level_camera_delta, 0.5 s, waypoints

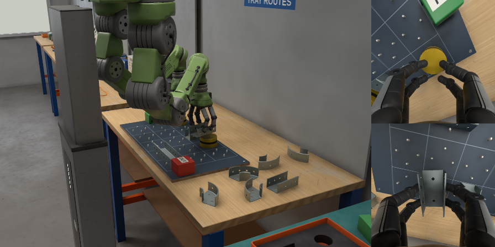R 59 555 1514, 6 100 -4, -62 7 78, 44, tips 18 -31 146, 18 29 146, -18 30 146, -18 -30 146. L -37 564 1804, 1 100 -1, 18 1 98, 22, tips 18 19 146, 18 -19 146, -18 -18 146, -18 18 146. Base. Camera 1475, -1 34 94, 100 2 0

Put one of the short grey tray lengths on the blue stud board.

R391520562501526501485t500522493i500468488m500468488r500533487 L455501550501485501502t500501500i500499500m500499500r500501500 B500500500
